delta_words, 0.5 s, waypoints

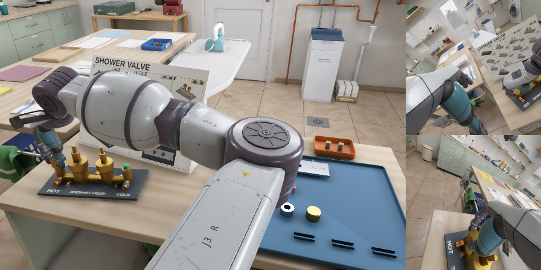R -398 467 662, 0 100 0, -70 0 72, 21, tips 20 37 153, 34 78 154, 9 79 154. L -562 233 647, 0 100 0, -22 0 -98, 119, tips 21 14 152, 30 -130 154, 6 -130 154. Camera 547, 0 51 86, 100 1 0

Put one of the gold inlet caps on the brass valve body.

R down 7 tipaway 0 close 15t502527491i498486496m499487494 L right 0
